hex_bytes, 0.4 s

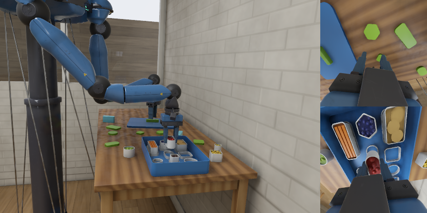R 62 349 1053, 0 100 1, 98 0 20, 36. L -34 326 1431, 0 100 0, -35 0 -94, 42. Base. Camera 434, 1 18 98, 100 -4 0

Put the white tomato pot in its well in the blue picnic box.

80A7EB9FE7FB7E5800B888008008008008008008CB800800800
